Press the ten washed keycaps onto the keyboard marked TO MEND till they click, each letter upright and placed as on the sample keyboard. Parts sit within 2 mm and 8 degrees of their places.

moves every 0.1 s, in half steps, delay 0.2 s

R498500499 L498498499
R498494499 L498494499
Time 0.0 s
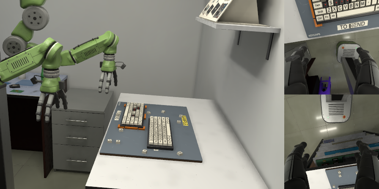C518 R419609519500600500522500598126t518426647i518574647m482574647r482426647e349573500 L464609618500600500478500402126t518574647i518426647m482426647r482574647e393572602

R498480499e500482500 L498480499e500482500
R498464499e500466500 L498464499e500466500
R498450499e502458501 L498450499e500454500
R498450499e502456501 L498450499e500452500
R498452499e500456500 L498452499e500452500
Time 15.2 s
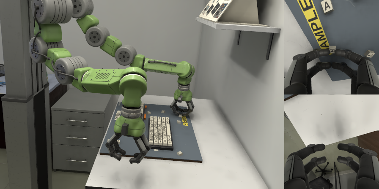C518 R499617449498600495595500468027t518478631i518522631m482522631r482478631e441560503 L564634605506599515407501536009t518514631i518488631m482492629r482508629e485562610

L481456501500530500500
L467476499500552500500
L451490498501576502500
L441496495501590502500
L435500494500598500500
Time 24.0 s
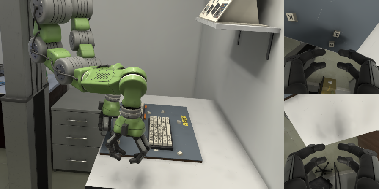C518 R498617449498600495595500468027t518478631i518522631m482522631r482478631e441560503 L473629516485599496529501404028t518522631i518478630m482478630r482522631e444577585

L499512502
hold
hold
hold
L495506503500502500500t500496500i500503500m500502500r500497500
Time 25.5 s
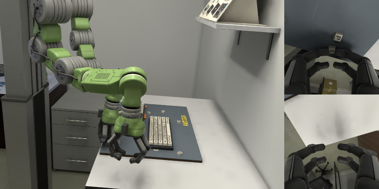C518 R498617449498600495595500468027t518478631i518522631m482522631r482478631e441560503 L473637516485599496528500404010t518513631i518487631m482487630r482512631e444578586

Lt500498499i500504498m500503499r500496499
hold
hold
L498484501
L499466504
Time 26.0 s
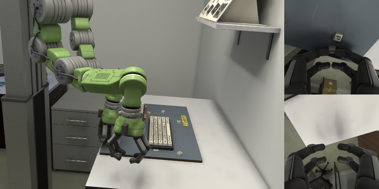C518 R498617449498600495595500468027t518478631i518522631m482522631r482478631e441560503 L473637516485599496528500404010t518513631i518488630m482490629r482508629e444578586

L500452506500496500500t500497499i500505499m500501500
L503446511500490500500e503496503
L509458532500470500500e498506520
L521476558500446500500
L532490584502422501500
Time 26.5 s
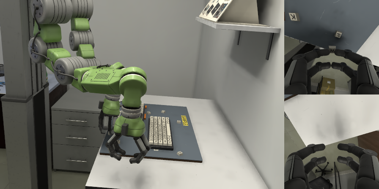C518 R498617449498600495595500468027t518478631i518522631m482522631r482478631e441560503 L473627518486599494533499406009t518514631i518488631m482491629r482507629e444577587

L540496599501408502500
L543500609500402500500
L545500611500400500500
L547500612502398501500
L548500614502398501500
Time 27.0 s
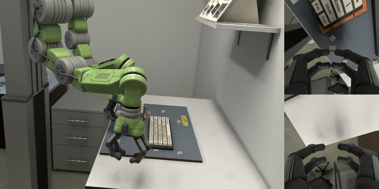C518 R499617450498600495595500468027t518478631i518522631m482522631r482478631e441560503 L484624542493599485590500456009t518514631i518488631m482491629r482507629e438582604

L549502618502400501500
L548502620502400499500
L548500622502400499500e472504525
L546500626502398499500e478504517
L543500629502398501500e485500510
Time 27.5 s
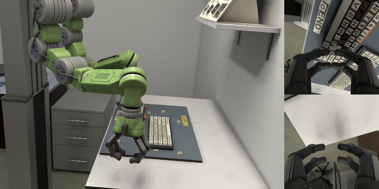C518 R498617449498600495595500468027t518478631i518522631m482522631r482478631e441560503 L497624573507599486589501546009t518514631i518488631m482491629r482507629e429583618

L542500627502400499500e493496504
L537500617502410499500e499498502
L529502600502424499500e508500500
L520502568502448499500
L508502536502472499500
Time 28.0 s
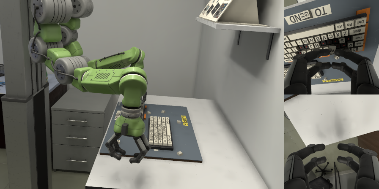C518 R498617449498600495595500468027t518478631i518522631m482522631r482478631e441560503 L509624607515599497514501599009t518514631i518488631m482491629r482507629e426583620

L502510513
L501518504
L499522502500500500500
L499518502
L498512501
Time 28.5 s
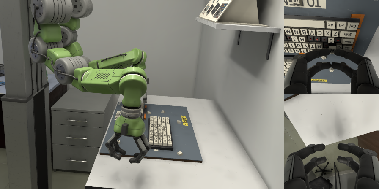C518 R498617449498600495595500468027t518478631i518522631m482522631r482478631e441560503 L510627612516599500502500600009t518514631i518488631m482491629r482507629e426583621

hold
hold
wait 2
L500498500
hold
hold
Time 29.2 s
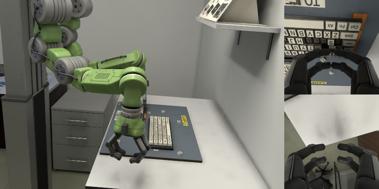C518 R498617449498600495595500468027t518478631i518522631m482522631r482478631e441560503 L510629612516599500502500600009t518514631i518488631m482491629r482507629e425584621

hold
L502502501
L504504501
L501506502
L499508502
L498508501
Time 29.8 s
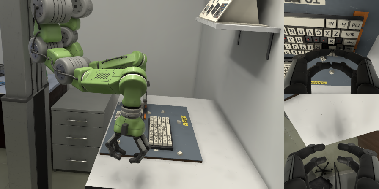C518 R498617449498600495595500468027t518478631i518522631m482522631r482478631e441560503 L511630612516599500502500600009t518514631i518488631m482491629r482507629e426584621

L498508501
L498506501
Lt500496498i500505498m500501500r500498500
hold
hold
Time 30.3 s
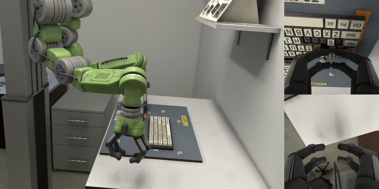C518 R498617449498600495595500468027t518478631i518522631m482522631r482478631e441560503 L511632612516599500502500600009t518513631i518489631m482491629r482507629e426584621

hold
Lt500498499i500503499r500500499
L498500501t500501500i500501500r500501500
Li500499500m500499500
Lt500502500i500498500m500498500r500502500
L498496501t500503500i500497500m500497500r500503500
L498494501t500504500i500496500m500496500r500503500
Li500496500m500495501r500507501
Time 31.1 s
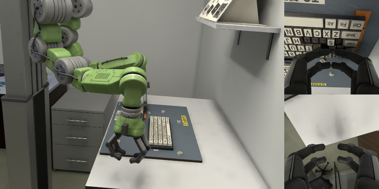C518 R498617449498600495595500468027t518478631i518522631m482522631r482478631e441560503 L511632612516599500502500600011t518515631i518487631m482490629r482508629e426584621

Lt500500499
L500498500t500499500i500499500m500497501r500505501
hold
Lt500495500i500504499m500502500r500497500
L499498502t500494500i500506499m500504500r500495500
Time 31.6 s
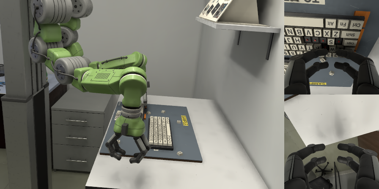C518 R498617449498600495595500468027t518478631i518522631m482522631r482478631e441560503 L511631612516599500502500600017t518517631i518483631m482485630r482515630e426584621

L501496502t500494500m500504500
Lt500496500i500505500m500504500r500495500
Lt500497500i500505500m500504500r500495500
L499500502t500497500i500505500m500504500r500495500
Lt500496500i500505500m500504500r500496500
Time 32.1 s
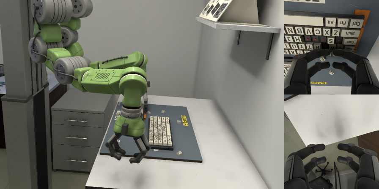C518 R498617449498600495595500468027t518478631i518522631m482522631r482478631e441560503 L512630612516599500502500600003t518510631i518490630m482490630r482509630e427584620

Lt500496500m500505500r500497500
L498500499t500497498i500505497m500505498r500495497
L498502499t500498498i500504498m500504498r500495498
L498504501i500505498
L498512501
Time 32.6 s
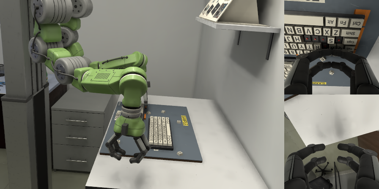C518 R498617449498600495595500468027t518478631i518522631m482522631r482478631e441560503 L512631612516599500502500600000t518506631i518494631m482493631r482506631e427584620

L498520501i500504498
L495528503t500496498i500507497m500507496r500493496
L493536504t500491495i500513492m500514491r500486490
L493536502t500487493i500519488m500520485r500480484
Lr500480485
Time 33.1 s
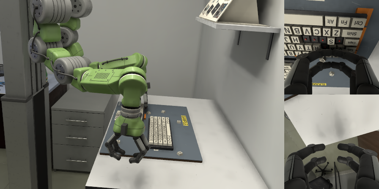C518 R498617449498600495595500468027t518478631i518522631m482522631r482478631e442560503 L512632612516599500502500600000t518506628i518495628m482493631r482505631e427584620

Li500519491m500519487
hold
L493530504t500489496i500518491m500518487r500481486
L493516504t500495499i500511496m500511492r500489492
L493502502t500507502i500495501m500496498r500505498
